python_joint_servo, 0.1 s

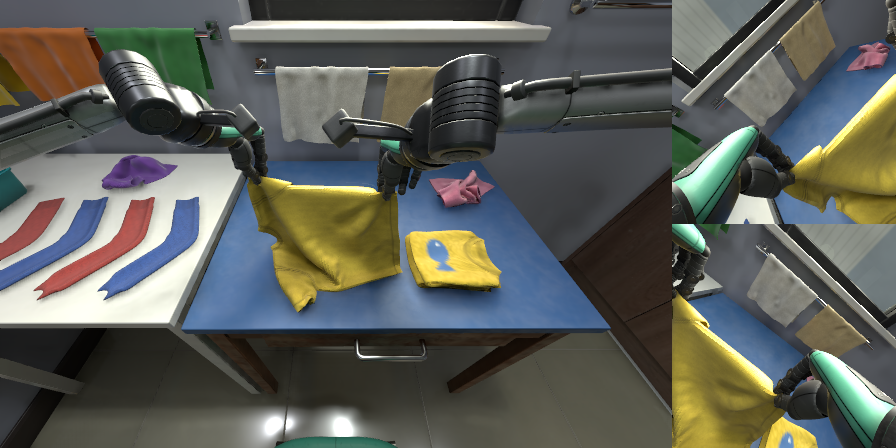R joints 132 46 -110 125 62 -72 86, 517 -88 958, 14 1 -99, 99 1 14, 0, tips 14 40 125, 22 51 126, 7 52 126, -13 47 122, -28 48 109. L joints 98 58 -77 114 63 -65 42, 574 148 950, 13 -3 -99, -94 31 -13, 0, tips 15 -38 125, 22 -51 126, 7 -51 126, -13 -47 121, -28 -49 109. Torso joints 172. Base. Head 0 33. Camera 183 0 1215, 70 0 -72, 0 -100 0
right.servo_j([2.304, 0.796, -1.915, 2.184, 1.088, -1.250, 1.498])
right.gripper.move(0.000)
right.move_thumb(0.014, 0.040, 0.125)
right.move_index(0.022, 0.051, 0.126)
right.move_middle(0.007, 0.052, 0.126)
right.move_ring(-0.013, 0.047, 0.122)
right.move_little(-0.028, 0.048, 0.109)
left.servo_j([1.713, 1.014, -1.339, 1.998, 1.100, -1.134, 0.730])
left.gripper.move(0.000)
left.move_thumb(0.015, -0.038, 0.125)
left.move_index(0.022, -0.051, 0.126)
left.move_middle(0.007, -0.051, 0.126)
left.move_ring(-0.013, -0.047, 0.121)
left.move_little(-0.028, -0.049, 0.109)
torso.move(0.172)
base.move(0.000, 0.000, 0.000)
head.move(-0.001, 0.577)

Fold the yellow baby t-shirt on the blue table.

right.servo_j([2.259, 0.762, -1.942, 2.109, 1.054, -1.214, 1.498])
right.move_thumb(0.020, 0.080, 0.104)
right.move_index(0.019, 0.029, 0.115)
right.move_middle(0.005, 0.040, 0.120)
right.move_little(-0.028, 0.049, 0.109)
left.servo_j([1.688, 0.973, -1.357, 1.921, 1.084, -1.094, 0.705])
left.move_thumb(0.020, -0.079, 0.103)
left.move_index(0.018, -0.027, 0.114)
left.move_middle(0.005, -0.038, 0.120)
left.move_little(-0.028, -0.050, 0.109)
torso.move(0.173)
